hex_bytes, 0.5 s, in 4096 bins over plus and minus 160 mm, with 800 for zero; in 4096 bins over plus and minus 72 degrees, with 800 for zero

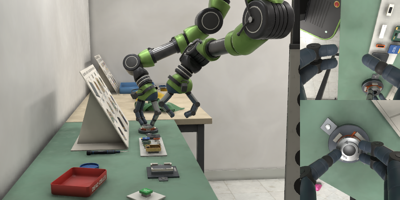R -14 314 1514, 0 100 0, -79 0 62, 27, tips 0 -22 145, 12 22 146, -12 22 146. L 99 263 1332, 0 100 0, -100 0 -5, 34, tips 0 26 129, 12 -25 131, -12 -25 131. Base. Camera 356, 0 15 99, 100 2 0

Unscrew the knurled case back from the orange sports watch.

8077FF7FE7FD8051D8E7E800800800800800800800800800802805802800800800B9F800800800800800800800800800800800800
